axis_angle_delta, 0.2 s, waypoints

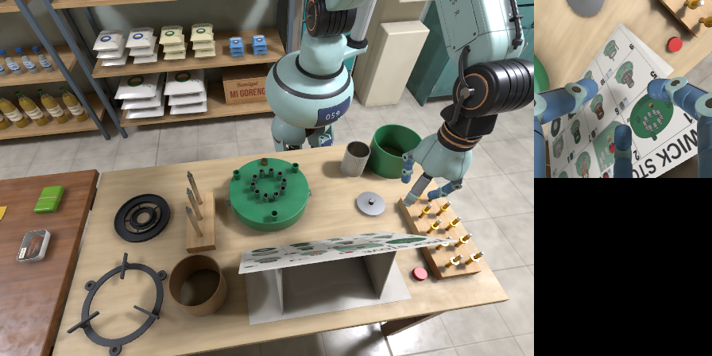R 526 -167 274, 0 -3 -100, 97 -24 0, 51, tips 0 -34 147, 29 17 147, -29 17 147. Base. Camera 654 -610 766, -52 30 -80, 52 86 -1

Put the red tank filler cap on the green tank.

position: 3.3 2.0 -0.4; rotation: -0.04 -0.04 -1.00 9.0; gripper: 5.1; thumb: 0.0 0.0 0.0; index: 0.0 0.0 0.0; middle: 0.0 0.0 0.0
base: 0.0 0.0 0.0
